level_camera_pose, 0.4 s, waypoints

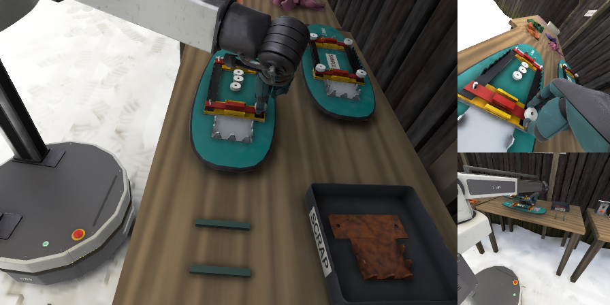R 120 417 547, 0 100 0, 22 1 97, 20, tips 16 29 122, 24 63 123, 6 65 123, -8 30 71, -17 30 62. Base. Camera 1338, 8 73 68, 99 -10 0
R530604387500600500522501597020t500500500i500500500m500500500r500500500l500500500 B500500500

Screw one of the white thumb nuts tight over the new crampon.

R530605387500600500589500546004t500513496i499494499m499491497r500499494l501500496
